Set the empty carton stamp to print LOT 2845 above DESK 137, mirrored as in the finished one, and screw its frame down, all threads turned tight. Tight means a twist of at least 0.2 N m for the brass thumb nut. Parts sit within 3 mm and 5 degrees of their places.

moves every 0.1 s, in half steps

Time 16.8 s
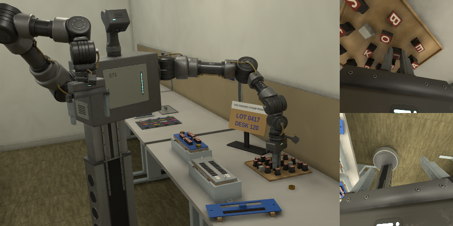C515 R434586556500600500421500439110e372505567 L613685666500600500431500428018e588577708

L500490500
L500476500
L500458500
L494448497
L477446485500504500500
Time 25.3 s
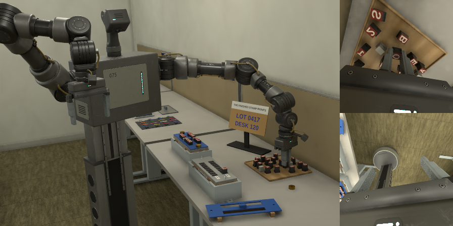C515 R434586556500600500421500439110e372505567 L624681665501600500422501438018e588577703

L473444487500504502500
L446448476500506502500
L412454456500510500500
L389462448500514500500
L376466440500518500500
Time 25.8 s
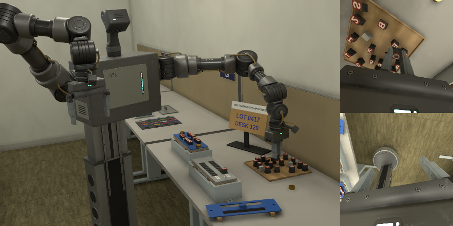C515 R434585556500600500421500439110e372505567 L609669658501600500418501443018e588569707

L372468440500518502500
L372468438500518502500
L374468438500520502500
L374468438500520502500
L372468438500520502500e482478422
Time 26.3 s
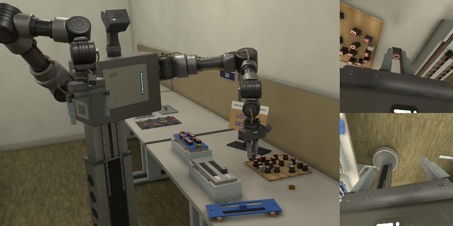C515 R434586556500600500421500439110e372505567 L579661643501600499410500457018e587565697

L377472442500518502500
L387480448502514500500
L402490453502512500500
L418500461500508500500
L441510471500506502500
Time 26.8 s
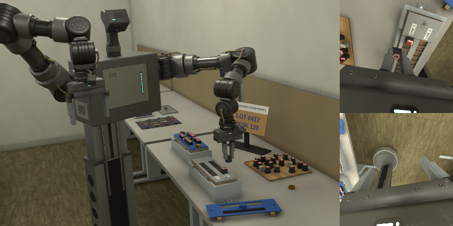C515 R433586556500600500421500439110e372505567 L553657630501600500405501468018e581563677

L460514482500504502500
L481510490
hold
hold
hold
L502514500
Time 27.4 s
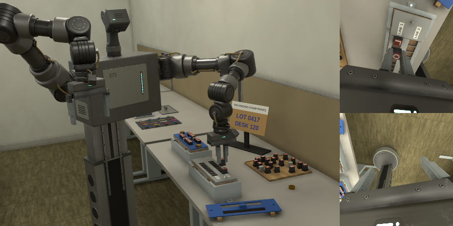C515 R434586556500600500421500439110e372505567 L547659628500600500405500469018e579564673

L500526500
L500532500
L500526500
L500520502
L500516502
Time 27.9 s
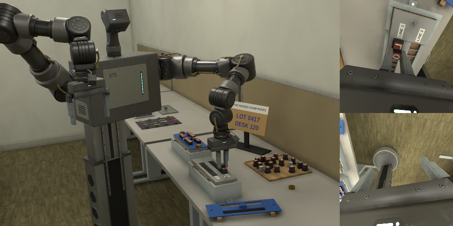C515 R434586556500600500421500439110e372505567 L548665628500600500405500469018e579569672

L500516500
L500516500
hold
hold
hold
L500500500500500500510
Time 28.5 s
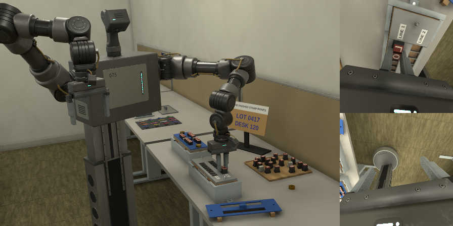C515 R434586556500600500421500439110e372505567 L548668628500600500405500469018e579571672

L500500500500500500509
hold
hold
L500498500
L500492500e500488498
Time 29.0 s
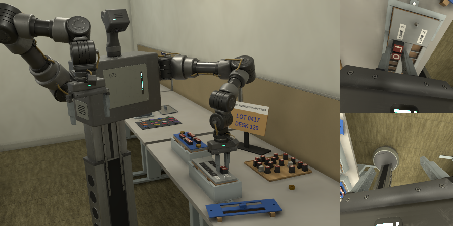C515 R434586556500600500421500439110e372505567 L548668628500600500405500469027e579571672

L500484500
L500474502
L504466504
L522464518502502500500
L544470535504504500500
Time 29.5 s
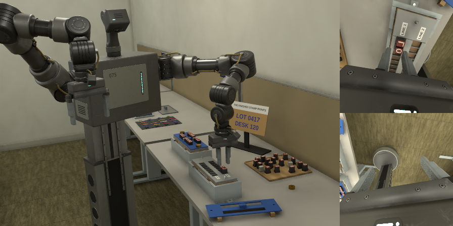C515 R433586556500600500421500439110e372505567 L550661630500600501405500470027e580566674

L565486553508506503500
L578500563510508503500
L589514572514512503500
L600518579516514504500e519500562
L606522584518514502500e515498552
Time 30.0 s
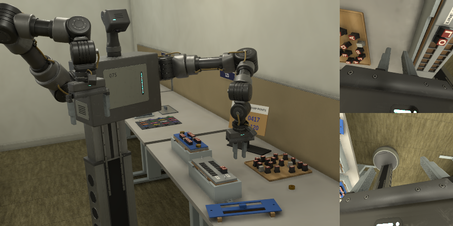C515 R434586556500600500421500439110e372505567 L571662646497599511402500479027e585564689

L609522586518516502500e511502545
L609524586518516502500e508504535
L611526588518516502500
L611526588518516500500
L609526586516518500500
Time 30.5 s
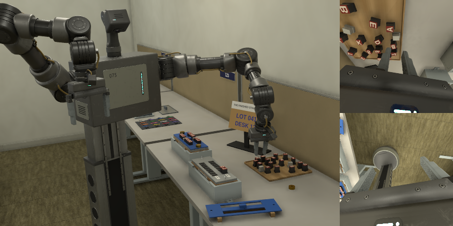C515 R434586556500600500421500439110e372505567 L597668668498597526400500492027e587566698

L609524586514518500500
L609524586510516499500
L606524582506514499500
L598522575502512498500
L585518566500510498500e504536517
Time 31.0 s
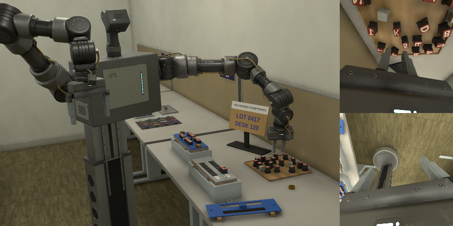C515 R434585556500600500421500439110e372505567 L623674688501595532400499504027e588571701

L569516554500508498500e501536512
L550512540500506498500e502530504
L534508524e500522498
L519504512
hold
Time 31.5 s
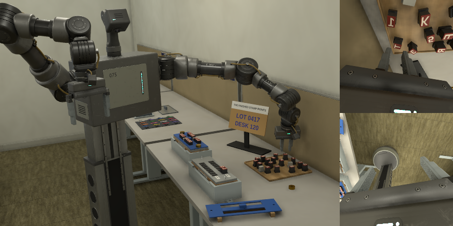C515 R434586556500600500421500439110e372505567 L633676696502595532400500507027e588578702

hold
hold
L498514500500502500500
L498528500
L498538500e495538491
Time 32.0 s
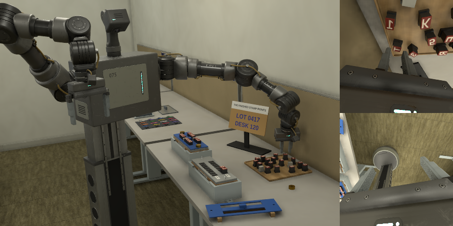C515 R433586556500600500421500439110e372505567 L632680696503595532400500508027e587580702

L500534498
L500528500
L500518500500500500485
hold
hold
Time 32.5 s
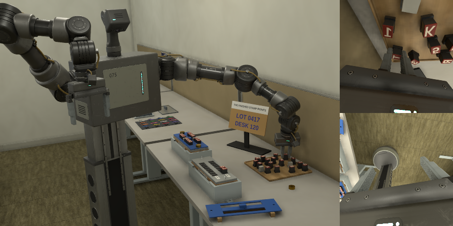C515 R434586556500600500421500439110e372505567 L632685696503595532400500508019e586586700

hold
L500500500
hold
L500500500500500500492
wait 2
L500488500
L500476500
L500460500
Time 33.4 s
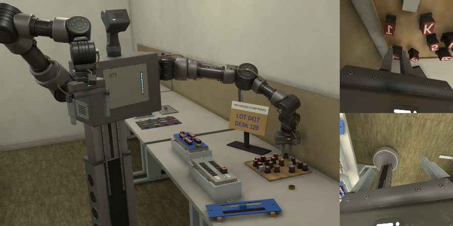C515 R434586556500600500421500439110e372505567 L632682696503595532400500508018e587584701

L494450497
L477446485500498500500
L453450469502496500500
L425460448502492500500
L407468432500490500500e500462496
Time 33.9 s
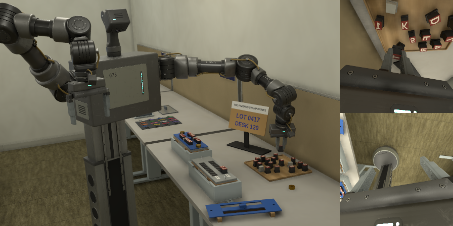C515 R434585556500600500421500439110e372505567 L622671688502595532400501505018e588575706

L394474422500486502500e499460474
L390476422500486502500e496460461
L388478421500484502500e493464453
L388478421500484502500e490470447
L388478421500482502500e485470436
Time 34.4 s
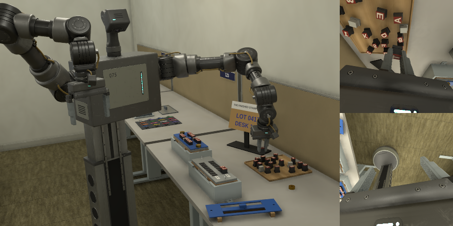C515 R434586556500600500421500439110e372505567 L596665669498595532400501492018e587566697

L390476422500482502500e481474432
L388478421500482502500e479478431
L390476422500484502500e472476423
L390478422502484502500
L392476422500484500500
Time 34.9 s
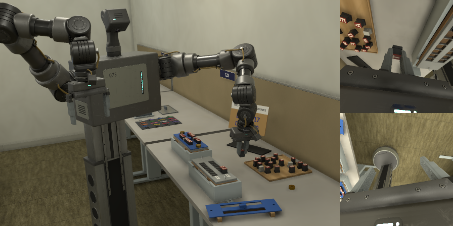C515 R434585556500600500421500439110e372505567 L569659650493595532402500478018e582559679

L397482429500486500500e464486428
L405486433500490502500e460482427
L420494443500492502500e461488435
L433502452500492500500e469504448
L451512467
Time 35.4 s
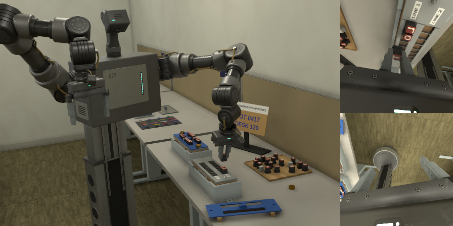C515 R433586556500600500421500439110e372506567 L549657635491594531405501470018e573557663

L468514478
L485510488498498502500
hold
L500500500
hold
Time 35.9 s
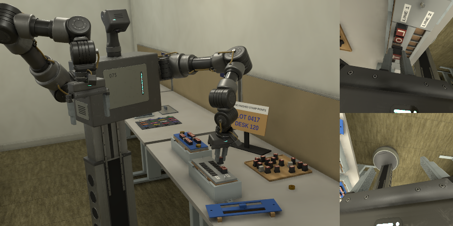C515 R434586556500600500421500439110e372505567 L546659633490595530405500469018e571559660

hold
L500514500
L500528500
L500532502
L502526500
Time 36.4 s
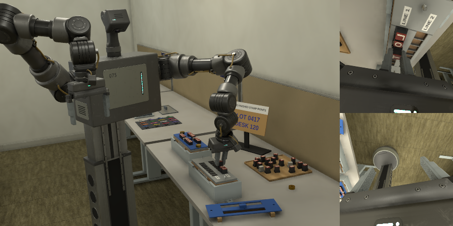C515 R434586556500600500421500439110e372505567 L546663633490595531405500469018e571562659

L500520500
L500516500
L498516500
L500514500
L500510500
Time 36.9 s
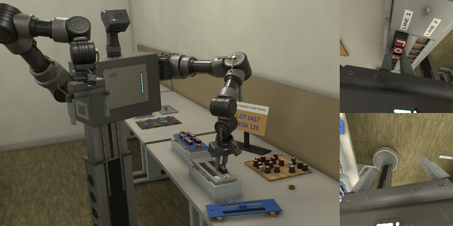C515 R434586556500600500421500439110e372505567 L546668633490595531405500469018e570566658

L500504500
hold
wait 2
L500500500500500500510
L500500500500500500509
hold
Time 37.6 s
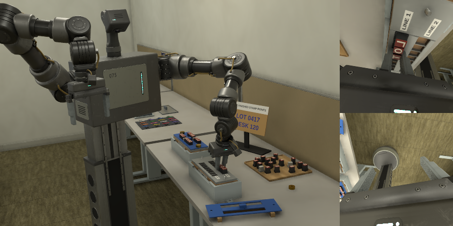C515 R434586556500600500421500439110e372505567 L546668633490595531405500469024e570566658

hold
hold
L500494500
L500488500
L500476500
L500468502
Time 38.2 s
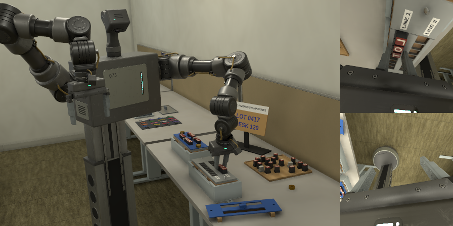C515 R434586556500600500421500439110e372505567 L546666633490595531405500469027e571565659

L513464509498500500500
L534468522494500497500
L560482539489500495500
L577498549485500494500
L590516556479498494500e553496606
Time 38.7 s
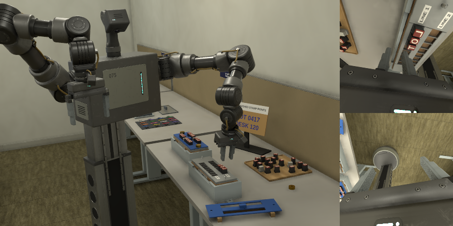C515 R433586556500600500421500439110e372505567 L555660639493597524405501469027e578559671

L598528561475498493500e551504620
L604538566473498491500e549528638
L606544566473496491500e541546645
L602544563479496492500e528556632
L594540558485498494500e515544606
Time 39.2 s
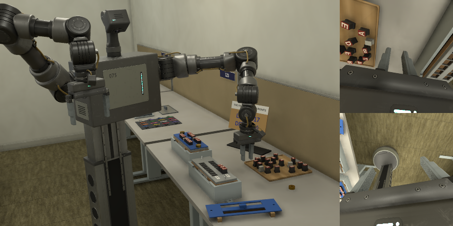C515 R434586556500600500421500439110e372505567 L580669654499600504406500467027e588566703

L581536551
L566532541
L549522529
L534516522500498498500
L521508512
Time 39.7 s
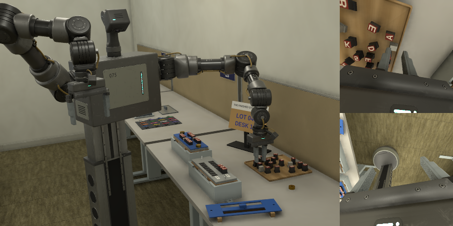C515 R434586556500600500421500439110e372505567 L595676664500600500406500467027e589571714

hold
hold
L498500500
hold
L500504500
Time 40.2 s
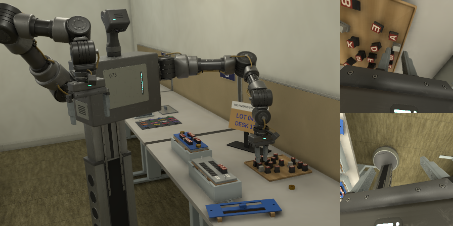C515 R434586556500600500421500439110e372505567 L596676665500600500406501466027e589572714

L500516500
L500530500
L500536500
L500534500
L500526500
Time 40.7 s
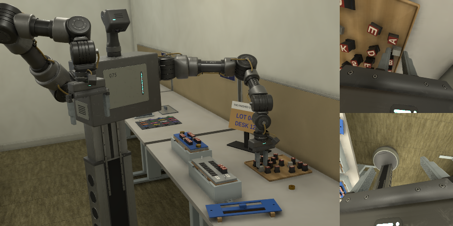C515 R434586556500600500421500439110e372505567 L596683665500600500406500466027e588575712

L500516500500502500485
hold
hold
hold
hold
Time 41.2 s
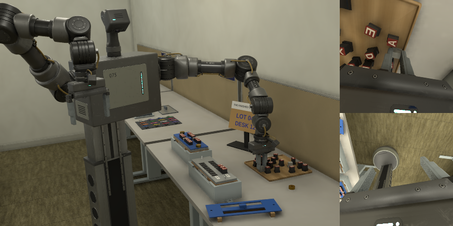C515 R434586556500600500421500439110e372505567 L596685665500600500406500467018e588577712

hold
L498500502500500500492
hold
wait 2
L500488500
L500476500
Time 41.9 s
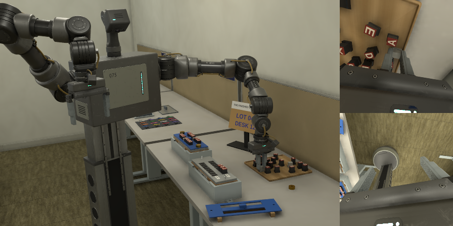C515 R434586556500600500421500439110e372505567 L596684665500600501406500467018e588576712

L502458498498498500500
L496448498
L473440487500500502500
L447440472e501464488
L415442453e500468466
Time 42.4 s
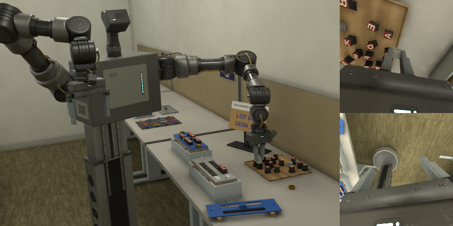C515 R434585556500600500421500439110e372505567 L592672663500600499406500467018e589570714

L392444440502502500500e496472441
L376446434e494470425
L374450434500504500500
L382456437
L390466442
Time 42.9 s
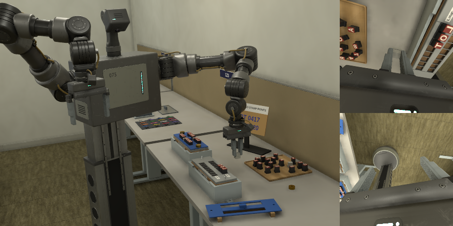C515 R433586556500600500421500439110e372505567 L564659647501600500405500469018e587563696

L403480449
L418496457500502502500
L439510467e477500435
L458514477e479508451
L479510490500500500500e487506472
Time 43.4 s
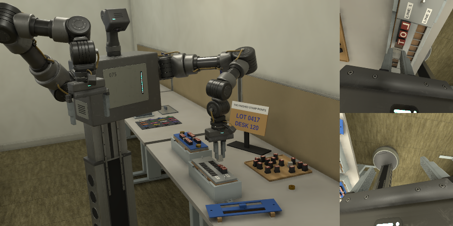C515 R433586556500600500421500439110e372505567 L546658637500600500405500469018e581562678

L492506497
hold
hold
hold
L500514500
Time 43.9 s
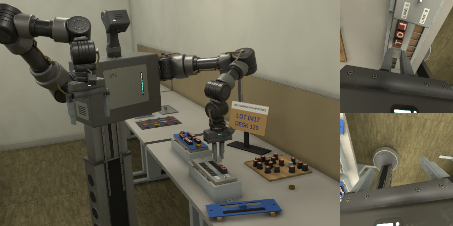C515 R434585556500600500421500439110e372506568 L545659637500600500405500469018e581563677

L500528500
L500532500
L500526500
L500520500
L500516502
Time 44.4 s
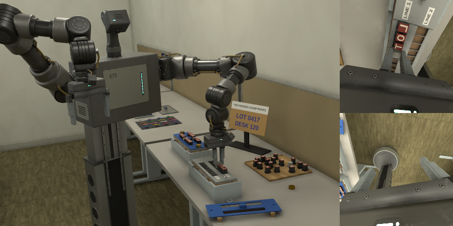C515 R434586556500600500421500439110e372506567 L545665637500600500405500469018e581568676

L500516500
L500514500
L500512500
L500504500
hold
hold
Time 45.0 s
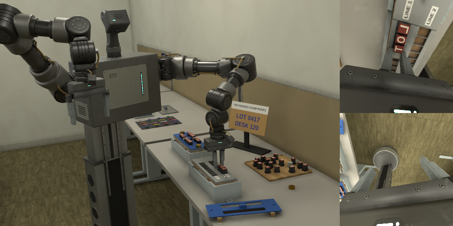C515 R433586556500600500421500439110e372506567 L545668637500600500405500469018e581570676

L500500500500500500510
L500500500500500500509
hold
hold
L500496500
L500490500
